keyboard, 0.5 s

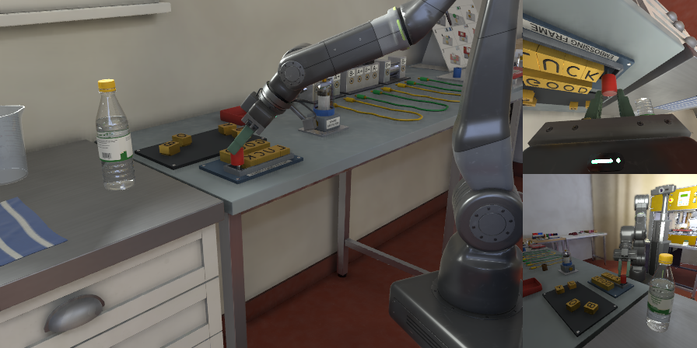R -62 345 1064, -62 77 16, -25 0 -97, 26. Base. Camera 1274, -1 36 93, 100 3 0

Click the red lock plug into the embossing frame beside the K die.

> d4 f5 w2 x26
